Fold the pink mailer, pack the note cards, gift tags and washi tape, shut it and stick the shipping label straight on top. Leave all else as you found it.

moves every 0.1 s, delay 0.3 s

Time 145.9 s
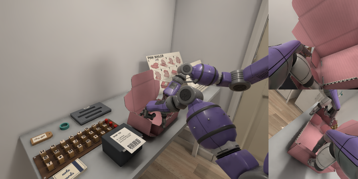C523 R548598424487598511432499427003t517535623i516562625m507545563r490544556e640561426 L518594383480597515586524456072t515512623i515395624m506456574r490460566e572579297

hold
L500501500
hold
hold
hold
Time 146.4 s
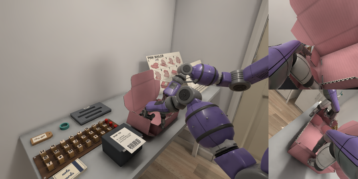C523 R548598424487598511432499427003t517535623i516562625m507545563r490544556e640561426 L518595383482597513587522455072t515512623i515395624m506456574r490460566e572579298

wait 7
Lt500500499
Lt500499500
hold
Lt500500501
hold
hold
hold
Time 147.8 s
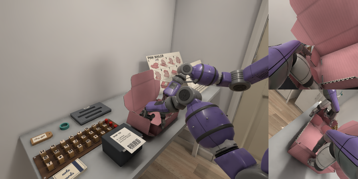C523 R548598424487598511432499427003t517535623i516562625m507545563r490544556e640561426 L518595383482597513587522455071t515512623i515395624m506456574r490460566e572579298

Rt507527488i505471486 L499501501499500499500
Rt502511496i501488496 L499502501499500498500
Rt500499500i500501500 L499502501499500498500
Rt500499500i501501500
Rt501499500i501501500
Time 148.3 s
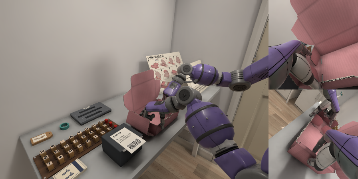C523 R548598424487598511432499427003t517535623i516562624m507545563r490544556e640561426 L518595383483598513587521455071t515512623i515395624m506456574r490460566e571579299

Rt501499500i501501500
Rt500498500i500502500 Li507490497
Rt500498500i500502500 Li507491497
Li506491497
Li503492496
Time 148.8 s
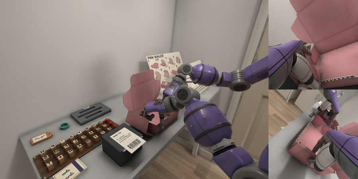C523 R548598424487598511431499427009t517532623i517566625m507545563r490544556e640561426 L518596383484598512587519455072t515512623i516394624m506456574r490460566e571579299

Li501492496
Li501492496
Li501492496
Ri500499500
hold
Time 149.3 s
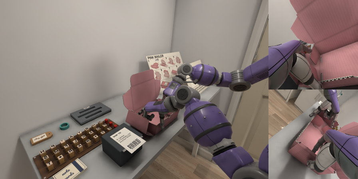C523 R548598424487598511431499427011t517530623i516568625m507545563r490544556e640561426 L518596383484598512587519455078t515512623i523382619m506456574r490460566e571579299

Ri500498500 Li500499499
hold
Ri500498499
Li500497498
hold
Rt498498501i499500500m499499511r500497510
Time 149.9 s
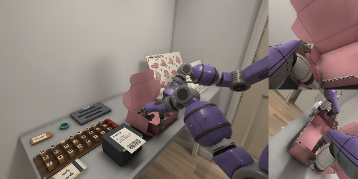C523 R548598424487598511431499427010t517530623i516567625m507545563r490544556e640561426 L518596383484598512587519455079t515512623i523380617m506456574r490460566e571579299

Rt499505499i500494499m499498510r500497509 L498500502
Rt499505499i500495499m500499505r500498505 L497501503
Rt499496501i499501501m500500502r500500503 L497503503
Rt499494501m500500502 L499505502
Rt499493501i499502501m500500502 L501505501
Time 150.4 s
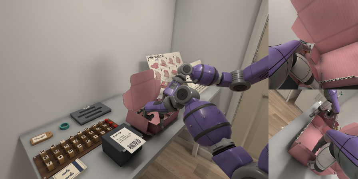C523 R548598424487598511431499427009t516531623i516566624m506543572r490541564e640561426 L517596384484598512587519455080t515512623i523379617m506456574r490460566e570579300

Rt500497501i500501501m500500502 L503503501
Rt501500500m500501501 L502502501i500495497
Rt500501500 Li500493495
Ri500498500
Li501494495
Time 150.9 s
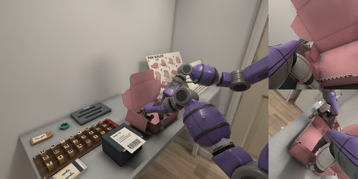C523 R548598424487598511431499427017t515525625i515570626m506543574r490541566e640561426 L518598385484598512587520455080t515512623i523377616m506456574r490460566e571579300

Li501500500
Ri500497499 Lt501494502i500506504
Lt502487502i498513508
Lt502490501i497513507
Lt502492500i497514507
Lt503487498i497514506
